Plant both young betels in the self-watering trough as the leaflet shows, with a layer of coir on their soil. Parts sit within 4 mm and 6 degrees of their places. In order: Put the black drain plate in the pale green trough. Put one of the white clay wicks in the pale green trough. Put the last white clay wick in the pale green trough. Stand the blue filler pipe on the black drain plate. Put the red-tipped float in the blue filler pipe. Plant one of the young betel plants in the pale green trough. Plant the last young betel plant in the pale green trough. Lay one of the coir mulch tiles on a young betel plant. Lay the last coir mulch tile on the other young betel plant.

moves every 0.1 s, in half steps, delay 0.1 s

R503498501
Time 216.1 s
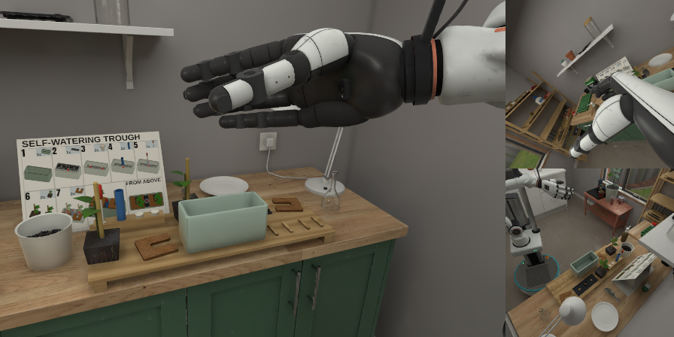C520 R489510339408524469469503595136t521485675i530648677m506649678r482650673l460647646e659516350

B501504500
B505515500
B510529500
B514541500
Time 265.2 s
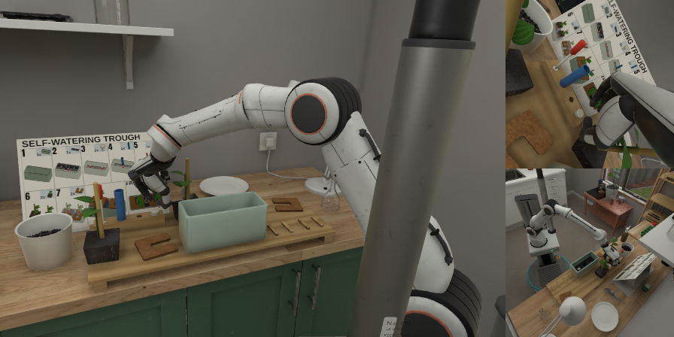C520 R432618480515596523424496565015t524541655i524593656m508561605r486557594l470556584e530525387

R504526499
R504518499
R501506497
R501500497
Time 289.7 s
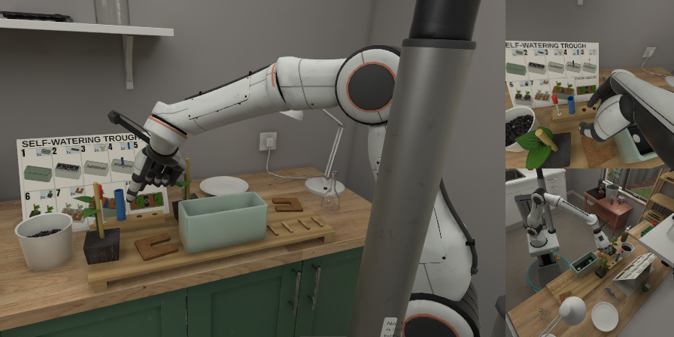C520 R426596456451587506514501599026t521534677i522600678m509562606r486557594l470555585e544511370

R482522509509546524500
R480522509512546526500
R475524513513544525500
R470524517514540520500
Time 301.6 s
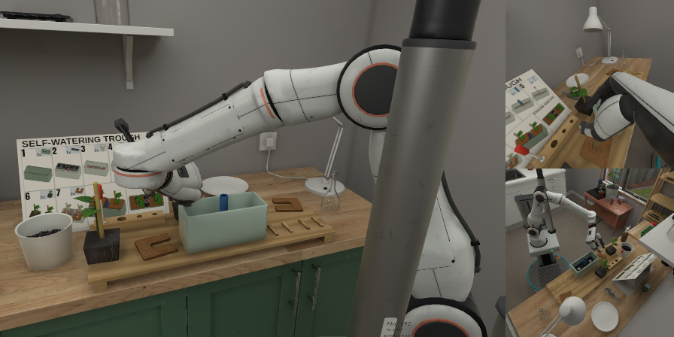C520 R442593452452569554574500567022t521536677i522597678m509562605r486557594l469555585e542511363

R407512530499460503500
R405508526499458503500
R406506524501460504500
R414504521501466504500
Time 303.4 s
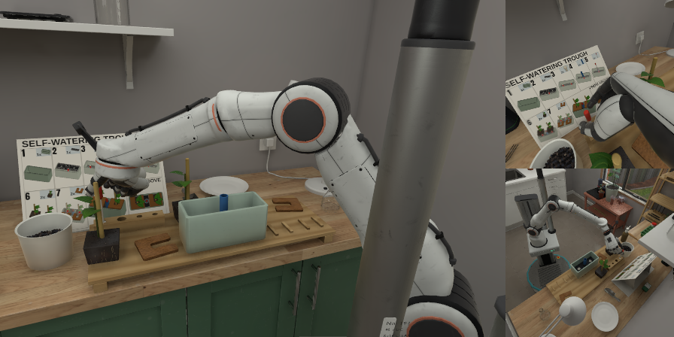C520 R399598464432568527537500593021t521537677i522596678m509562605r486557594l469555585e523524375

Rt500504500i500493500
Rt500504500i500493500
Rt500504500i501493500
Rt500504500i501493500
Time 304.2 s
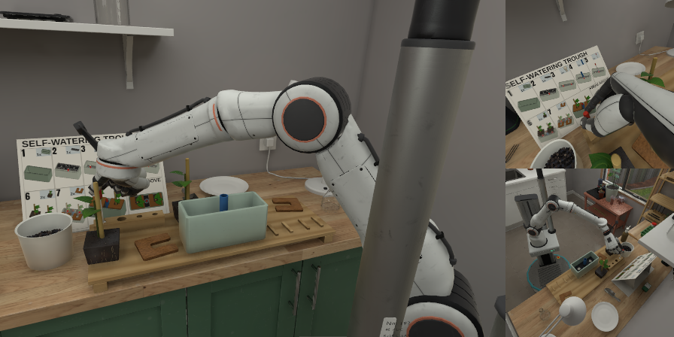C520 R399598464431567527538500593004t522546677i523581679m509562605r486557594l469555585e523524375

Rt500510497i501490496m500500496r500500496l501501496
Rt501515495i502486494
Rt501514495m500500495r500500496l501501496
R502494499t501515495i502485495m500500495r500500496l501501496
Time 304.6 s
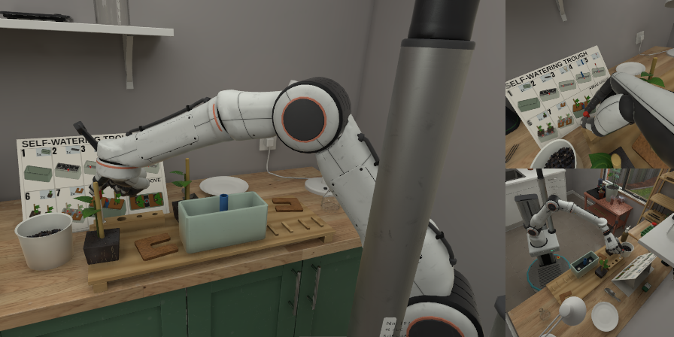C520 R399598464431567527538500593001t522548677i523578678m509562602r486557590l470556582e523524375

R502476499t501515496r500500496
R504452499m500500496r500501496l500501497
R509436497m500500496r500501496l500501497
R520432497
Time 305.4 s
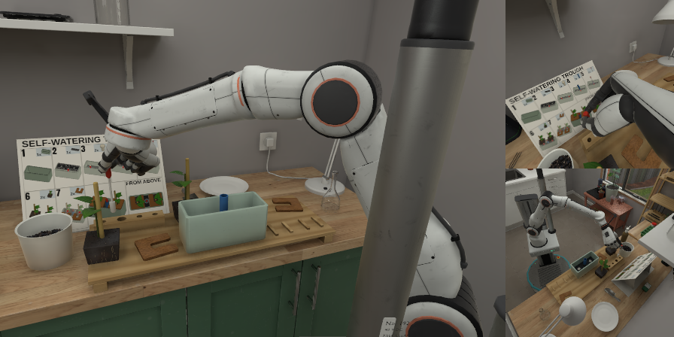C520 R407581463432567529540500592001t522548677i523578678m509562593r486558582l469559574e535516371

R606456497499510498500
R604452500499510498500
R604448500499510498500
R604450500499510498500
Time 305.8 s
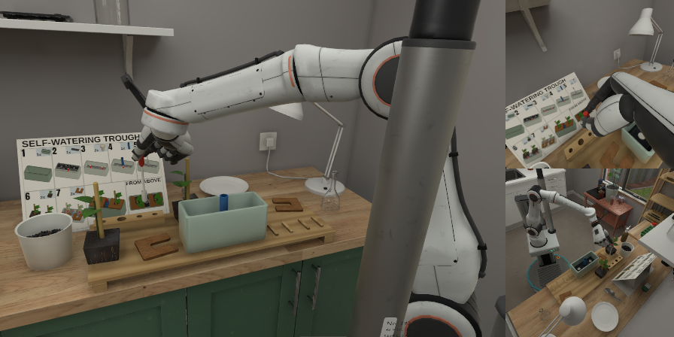C520 R433570463434567535547500588002t522548677i523578678m509564590r486560579l469559572e552508364

R604452498499510498500
R604458500499510498500
R610470498499510498500
R613482495501510497500
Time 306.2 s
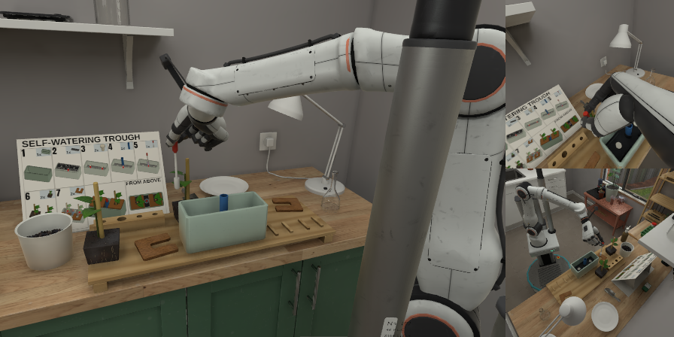C520 R453561463437567539552500585002t522548677i523578678m509564590r486560579l469559572e569505355

R612496491501510497500
R604508492499510498500
R575518496
R546524498500504500500
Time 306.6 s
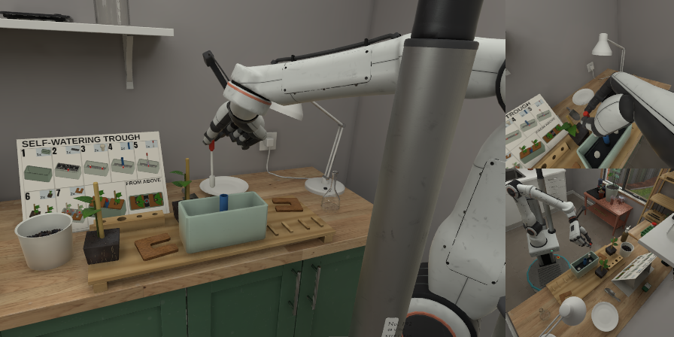C520 R480559462440567544558499581002t522548677i523578678m509564590r486560579l469559572e584505345

R521518499499504498500
hold
R502502499
hold
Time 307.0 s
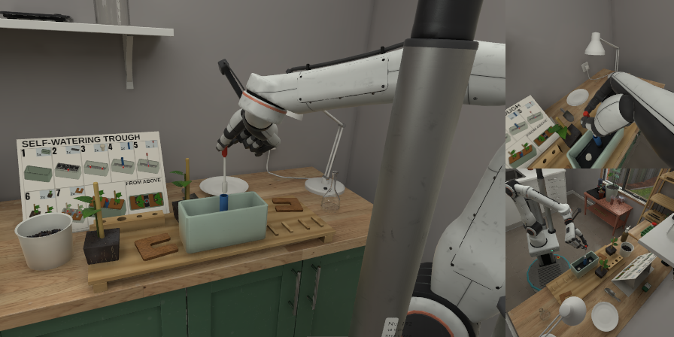C520 R486562462441567545560499580002t522548677i523578678m509564590r486560579l469559572e587506342

hold
R503502503498500501500
R504506505
R504508505498500501500
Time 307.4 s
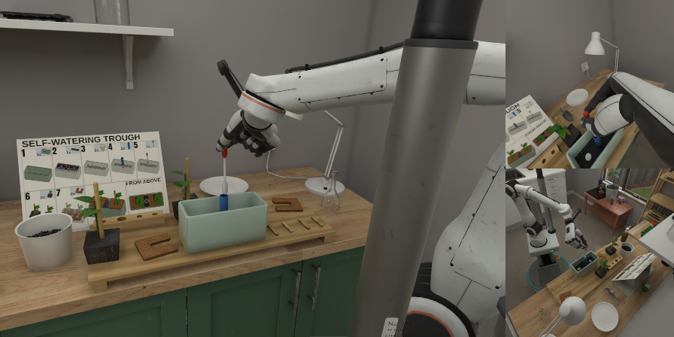C520 R486562462441568545560499580002t522548677i523578678m509564590r486560579l469559572e587506342

R503508501
R502506499
R504506499
R504506499
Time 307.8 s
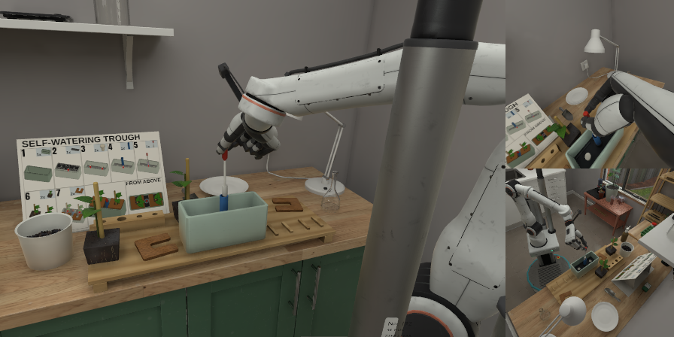C520 R486565462441568544560500580002t522548677i523578678m509564590r486560579l469559572e586506343

R503506501
R503508501
R502510499
hold
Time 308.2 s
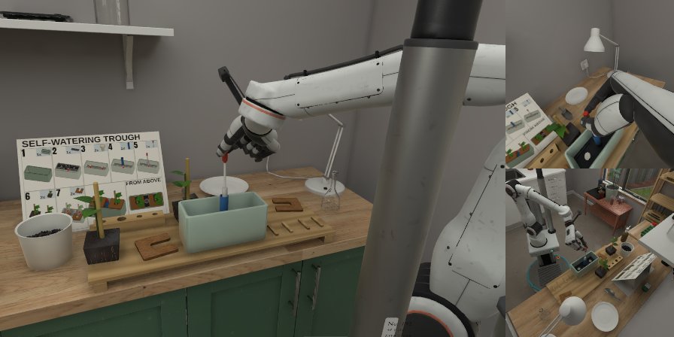C520 R486567463441568544560501580002t522548677i523578678m509564590r486560579l469559572e586506343

R502500499
hold
hold
hold
R502516499
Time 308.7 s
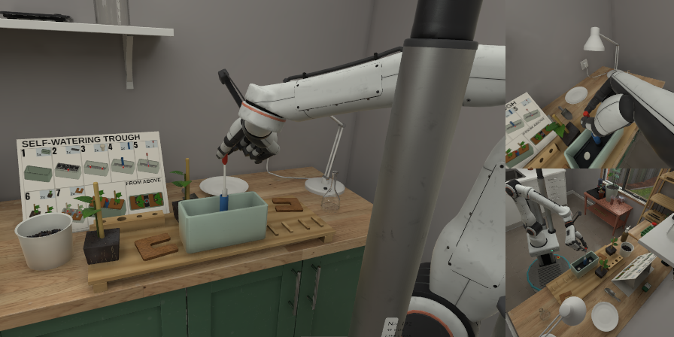C520 R486567462441568544560500580002t522548677i523578678m509564590r486560579l469559572e586506343

R502536499
R502548499
R503550501
R504552499
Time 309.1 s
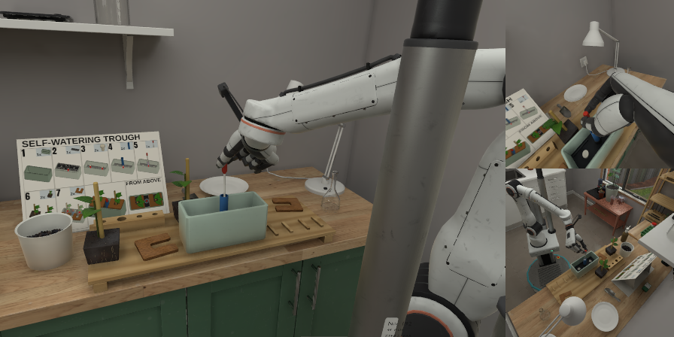C520 R486574462441568544560500580002t522548677i523578678m509564590r486560579l469559572e584505344

R504550499
R502550499
R503550501
R502546499
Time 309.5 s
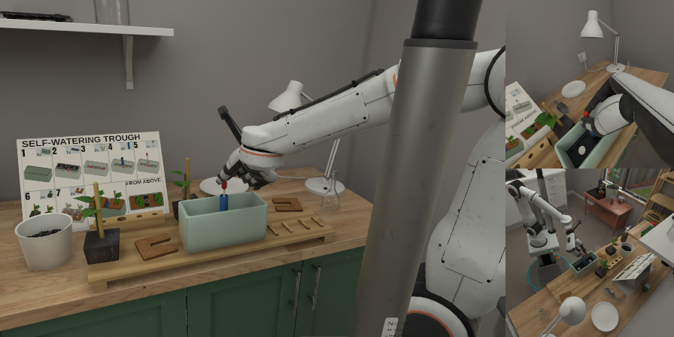C520 R486587463441568544560500580002t522548677i523578678m509564590r486560579l469559572e581505347

R504542499
R502528499
R502518499
R502506499
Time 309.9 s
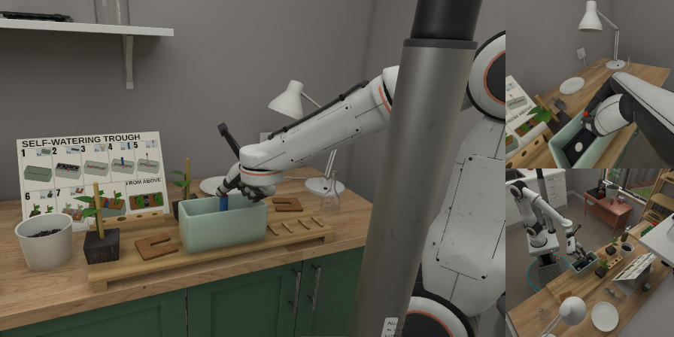C520 R486595463441568544560500580002t522548677i523578678m509564590r486560579l469559572e577505350

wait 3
Rt500508498i501493498
Rt499500500i500499500
Rt500499500i500501500
Rt500498500i500501500
Rt500498500i500502500
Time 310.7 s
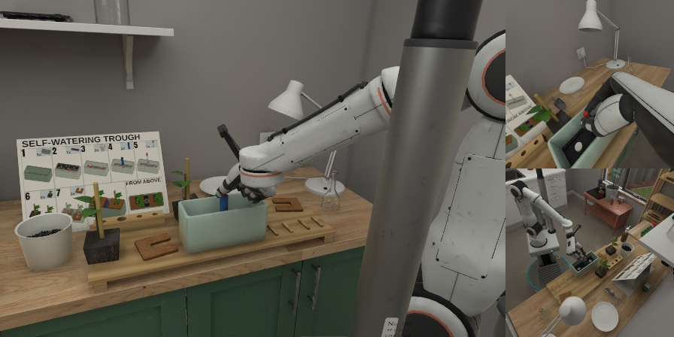C520 R486596463441568544560500580004t521546677i523579679m509564590r486560579l469559572e577505350

Rt500498500i499503500
Rt500493499i498512499m500500503r500500504l501498505
Rt500488499i498516499m500498510r500498505l500498505
Rt500491500m500500508r500498510l501498508
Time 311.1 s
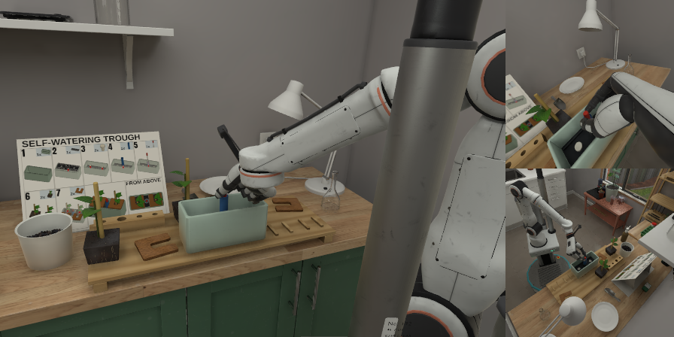C520 R486596463441568544560500580007t521544677i522581679m509563590r486560579l469559572e577505350

Rt500497500i500507500m500500503r500498507l501498506
Rt500502500m500500503r500500505l500500504
Rm499500503r500500503l500500502
R508496497r500500503l500500503
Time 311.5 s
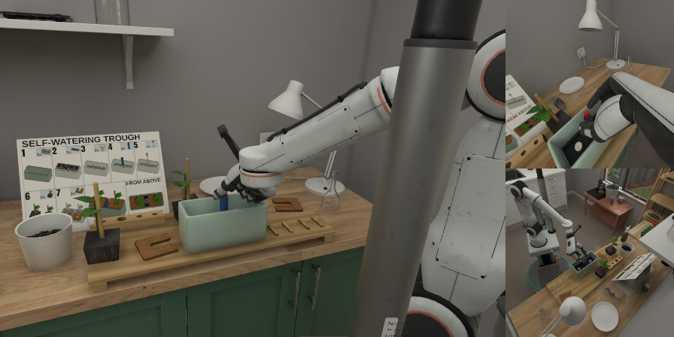C520 R486596463441568544560500580024t521534676i521596678m509563598r486558590l470556581e577505350

R514492493m500500503l501500502
R520484486m500500503r500499502l501499502
R528474479m500500503
R530462478m500500503
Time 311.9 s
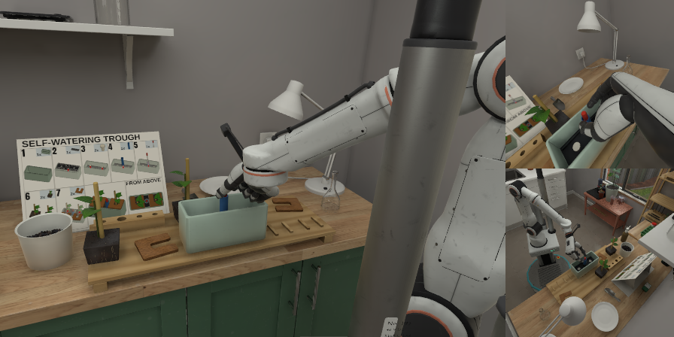C520 R487595462441568544560500580022t521536676i522598678m509562602r486558593l470556584e580505348

R524448483
R514450491
R506464498
R503480501
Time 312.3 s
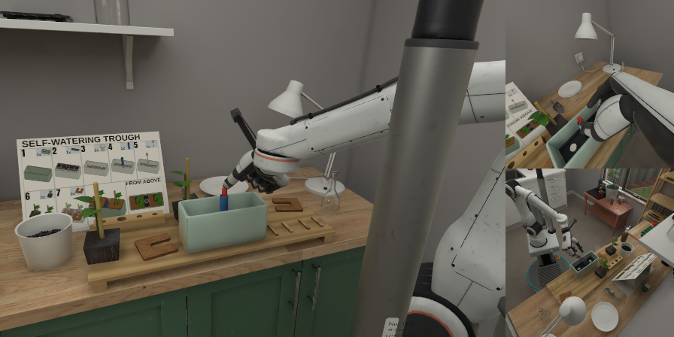C520 R493585457441568544560500580022t521536676i522598678m509562605r486557594l470555585e588506341

hold
R500498500
hold
hold
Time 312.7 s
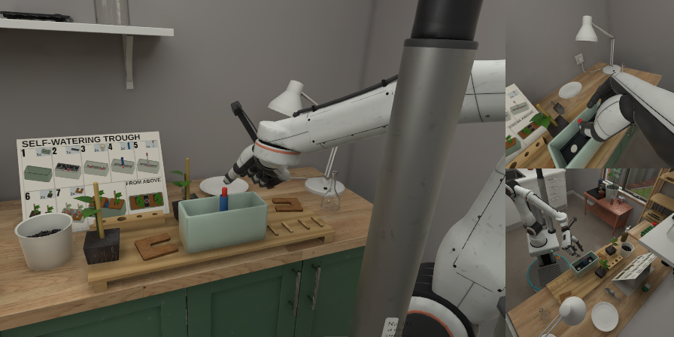C520 R493582457441568544560500580022t521536676i522598678m509562605r486557594l470555585e589507340

hold
hold
R503500501
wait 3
B499503500
B495512500
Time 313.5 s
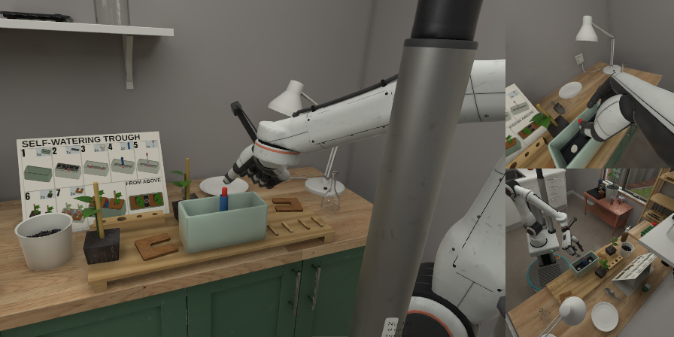C520 R493582458441568544560500580022t521536676i522598678m509562605r486557594l470555585e589507340

B490524500
B486536500
B482545500
B479553500
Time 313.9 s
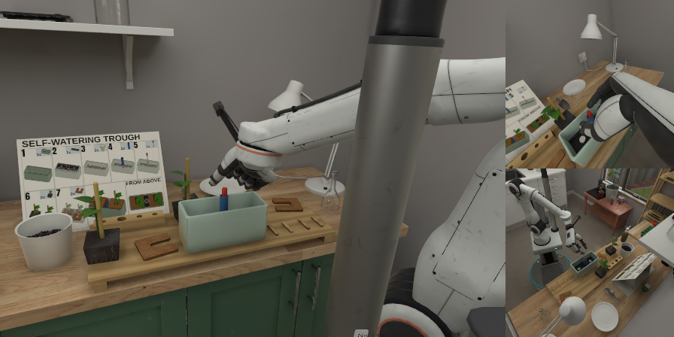C520 R481582452441568544560501580022t521536676i522598678m509562605r486557594l470555585e580507336

R499500498500502500500 B478555500
B478557500
B479554500
B481549500
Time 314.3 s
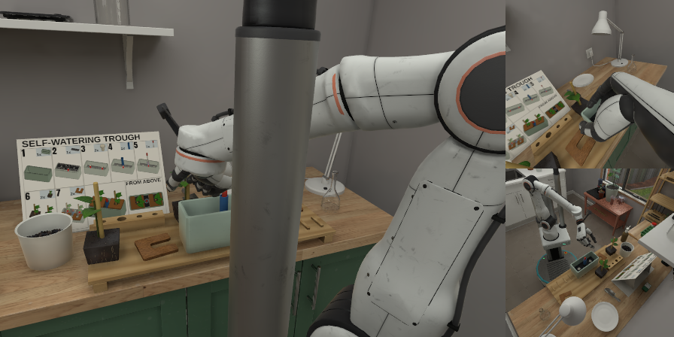C520 R457582441441568544560501580022t521536676i522598678m509562605r486557594l470555585e556507326

B483541500
B487531500
B492520500
hold
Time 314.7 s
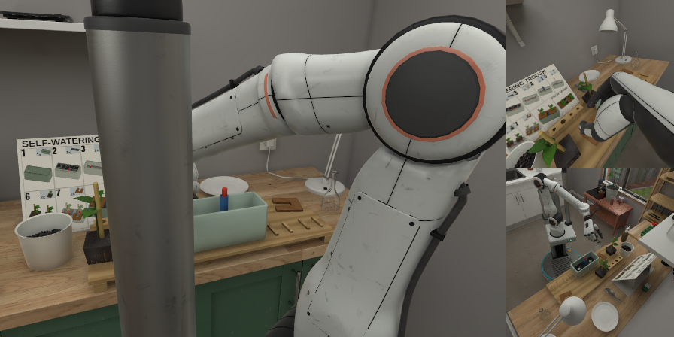C520 R441582434441568544561501579022t521536676i522598678m509562605r486557594l470555585e538507317

hold
hold
hold
hold
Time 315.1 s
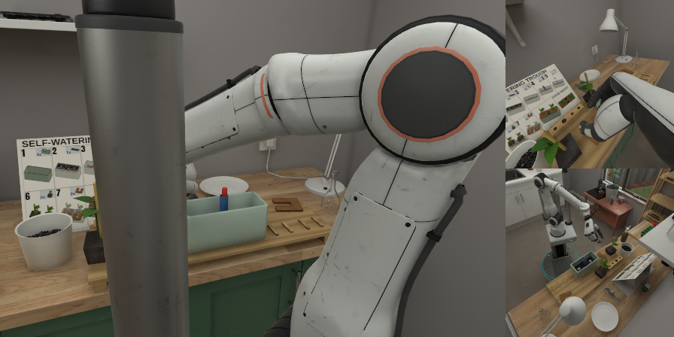C520 R440582434441568544561501580022t521536676i522598678m509562605r486557594l470555585e536507317

hold
R502498499
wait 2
R502498499500498500500t500499500
R497494503494492496500
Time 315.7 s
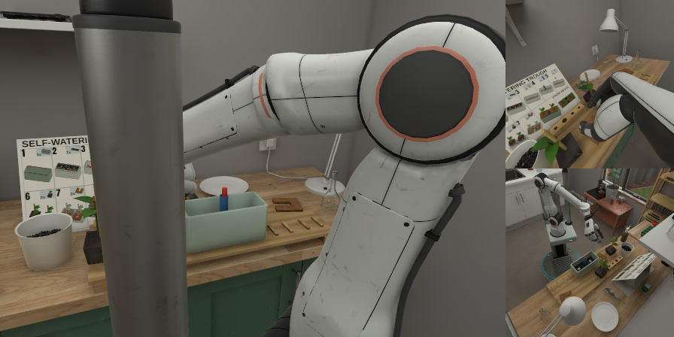C520 R440582434441568544561501580022t521536676i522598678m509562605r486557594l470555585e536507317

R494490507490484491500
R488486509487476488500
R486484509487470488500
R485484512488468490500
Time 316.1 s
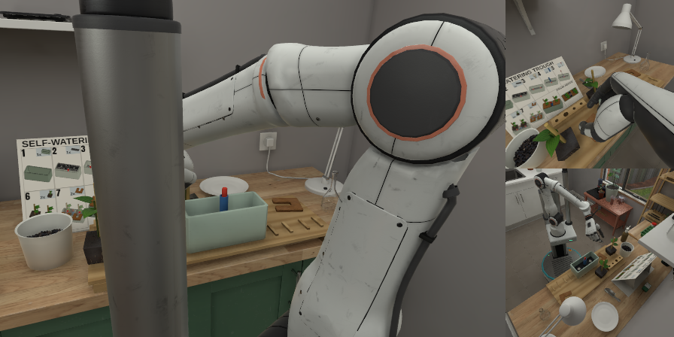C520 R438581434441574533551503586023t521535676i522598678m509562605r486557594l470555585e535506316

R485484512490468489500
R485488512492468490500
R485490512495468491500
R485492512496468495500
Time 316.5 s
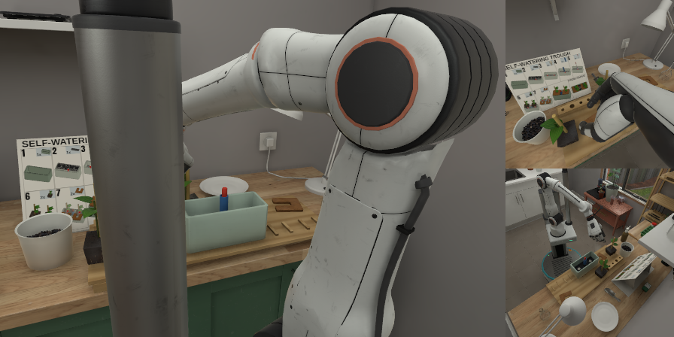C520 R433578436443581510526507596023t521535676i522598678m509562605r486557594l470555585e530506318

R485494512497466497500
R485498512499466498500
R485500512500468500500
R485502512501466504500
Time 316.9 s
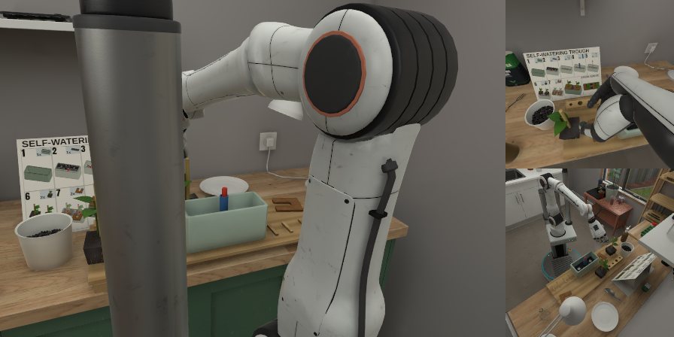C520 R429578438445583494502508600023t521535676i522598678m509562605r486557594l470555585e525505323

R485504512502466506500
R486504514501466508500
R484506514499464509500
R482508515500458511500
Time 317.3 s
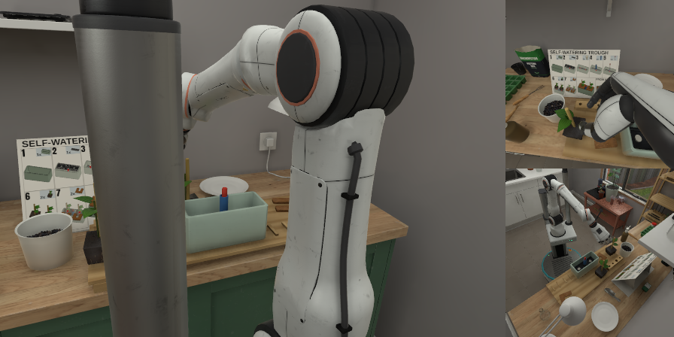C520 R426579441446582480475507597023t521535676i522598678m509562605r486557594l470555585e520504331

R478510516499454513500
R477510519497452516500
R475512520495448517500
R476514517495452515500
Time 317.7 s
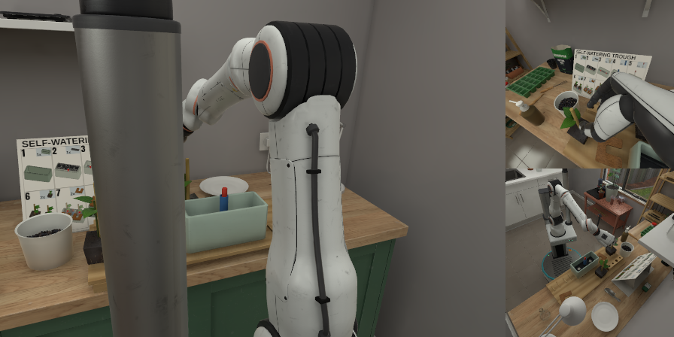C520 R420580444450577461442503581023t521535676i522598678m509562605r486557594l470555585e513507348

R480514514495458515500
R484510510494470513500
R493506505495482508500
R499500498495492504500
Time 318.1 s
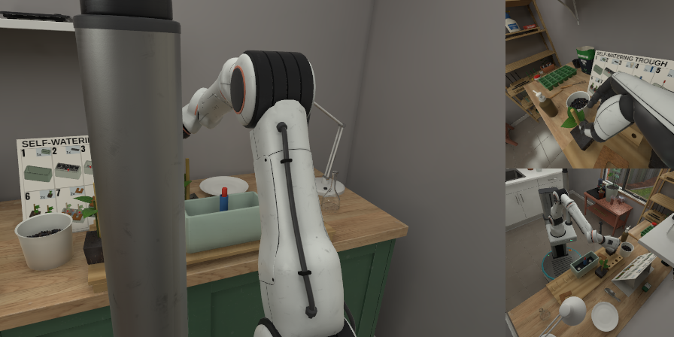C520 R416583447457572446421500562023t521535676i522598678m509562605r486557594l470555585e507515368

hold
hold
R501500497500500500500
hold
R495500487
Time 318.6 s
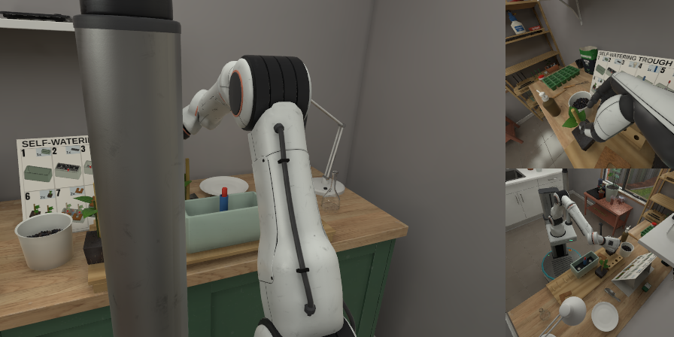C520 R416583447457571444420500560023t521535676i522598678m509562605r486557594l470555585e506517371

R487500475
R481502466
R481504466
R483502472
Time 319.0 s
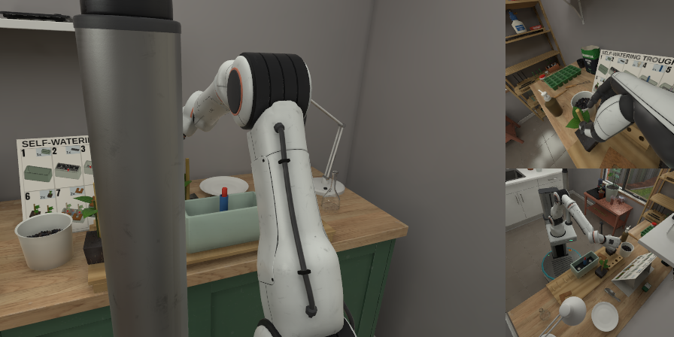C520 R414584443457571444420500560023t521535676i522598678m509562605r486557594l470555585e506515369

R488500479
R494500485
hold
hold
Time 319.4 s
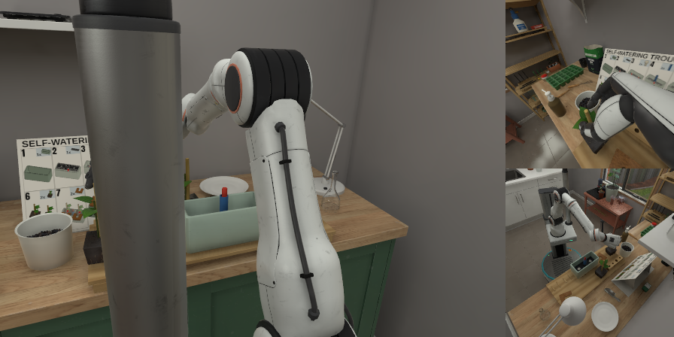C520 R410585438458571444420500560023t521535676i522598678m509562605r486557594l470555585e505514366

hold
hold
R503496497
hold
R503496497
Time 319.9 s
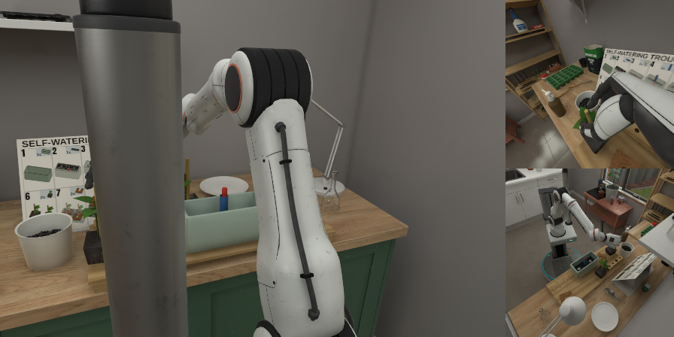C520 R410584438457571444420500560023t521535676i522598678m509562605r486557594l470555585e505514366

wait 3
R504498499t500502500i499498500
Rt500504500i499495500
Ri500495500
Rt500503500i500495500
Rt500503500i501495500
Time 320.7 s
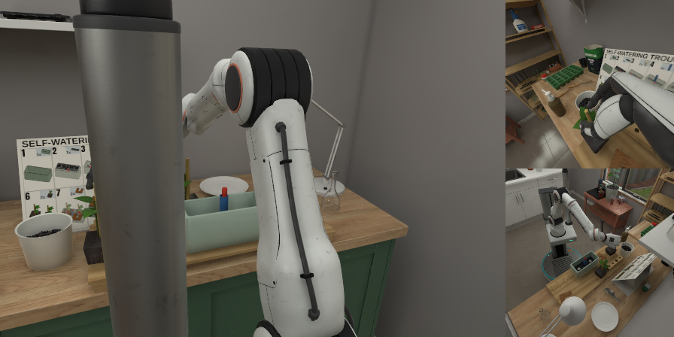C520 R410584438457571444420500560018t521539676i521594678m509562605r486557594l470555585e505514366

Rt500503500i500495500
Rt500503500i500494500
Rt500503500i500495500
Rt500503500i501494500
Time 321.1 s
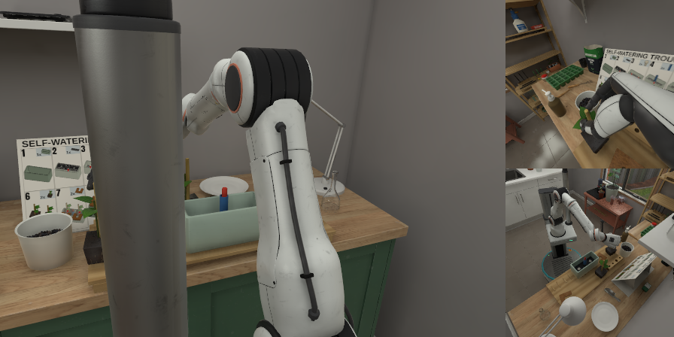C520 R410584438457571444420500560012t522542676i522589678m509562605r486557594l470555585e505514366

Rt500503500i501494500
Rt500504500i501494500
Rt500504500i500500499
Rt500504500
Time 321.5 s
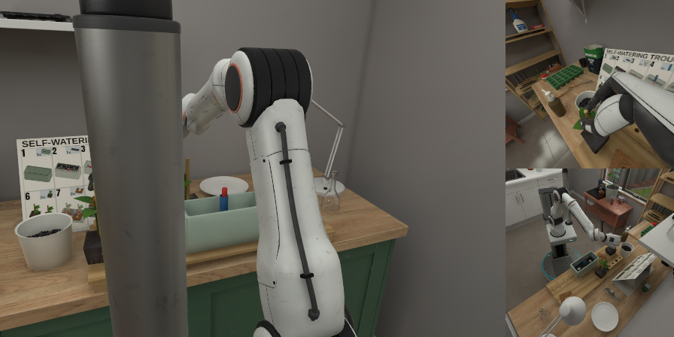C520 R410584438457571444420500560006t522545676i523582679m509562605r486557594l470555585e505514366

Rt499504500i499502500
Rt499504500i499501500
Rt500504500i500501500
Rt500504500
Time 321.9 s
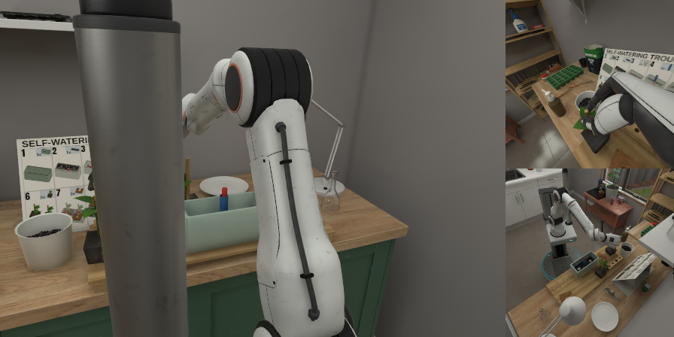C520 R410584438457571444420500560001t521551676i522583678m509562605r486557594l470555585e505514366

Rt500504500
Rt500499500
Rt500503499i500496499m500500499r500500499l500500499
Rt501508497i501491497m500499495r500500496l501500496
Rt501512496i502488496
Rm500500495r500500496l501501496
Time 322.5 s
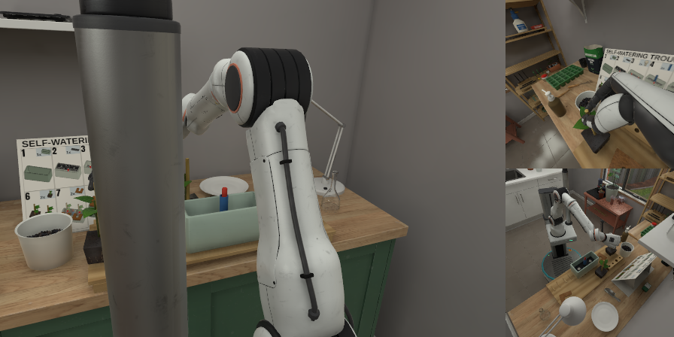C520 R410584438457571444420500560000t521554676i522582678m509562604r486557592l470555583e505514366

Rm500500495r500500496l501501496
R504494499t501510497r500500496
R504486499m500500496r500501496l500501497
R504476499m500500496r500501496l500501497
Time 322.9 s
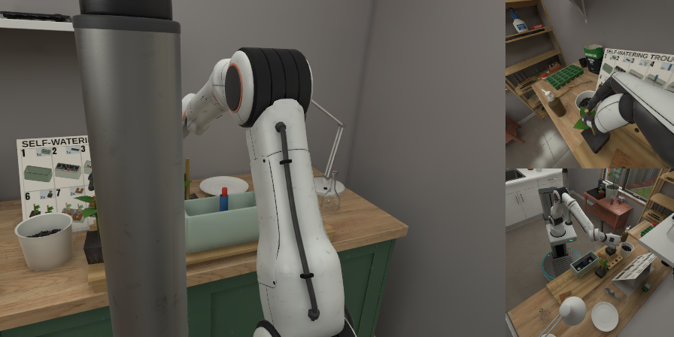C520 R410584438458571444420500560000t521555676i523582677m509562597r486557587l471556578e505514366

R510470498501506502500
R518466498500514500500m500500496r499501496l500501497
R526458497500522500500
R531452497500526500500m500501496r499502498l500501498
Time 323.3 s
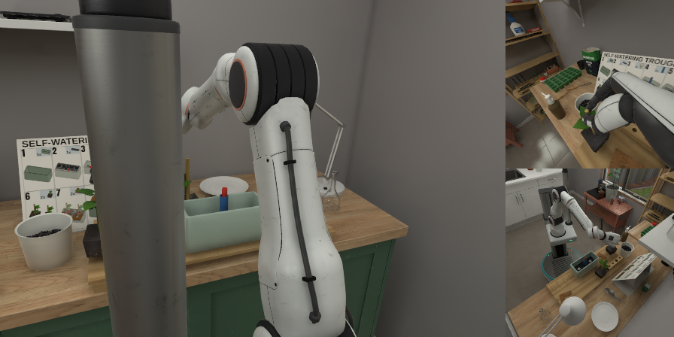C520 R412579438454571446423500564000t521555676i523582677m509562593r486558583l470557575e507512362

R538448499502534499500
R545444500502542499500m500501498r500502499l500501499
R555446499500548500500
R561450503500552500500r500502499
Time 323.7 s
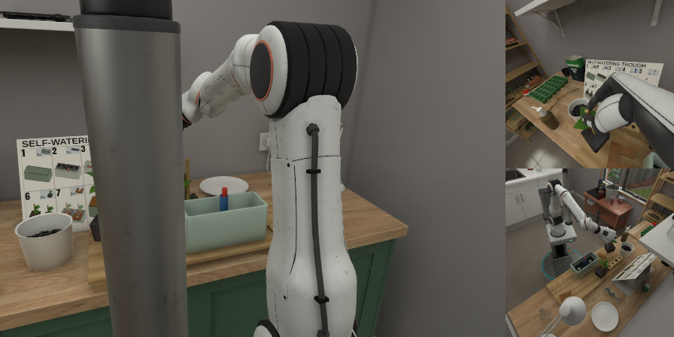C520 R419568439442570460443499582000t521555676i523582677m509563589r486559580l469559573e515506345

R564452506501552497500
R567454507501552497500
R568458511501552497500
R568460517501550497500
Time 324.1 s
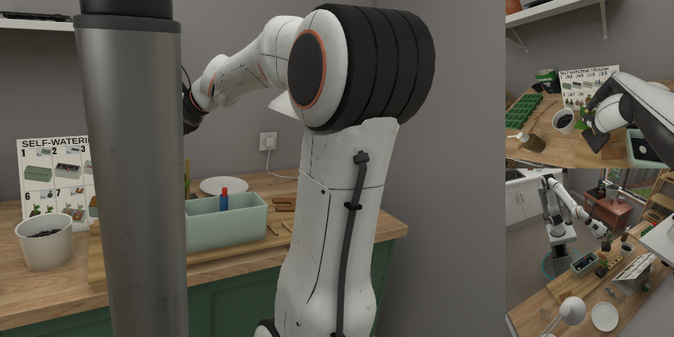C520 R432558442430570485479500598000t521555676i523582677m510564589r486561580l469559572e523505324

R566462523501546497500
R564466523500542496500
R567468526500544496500
R568468528500544496500
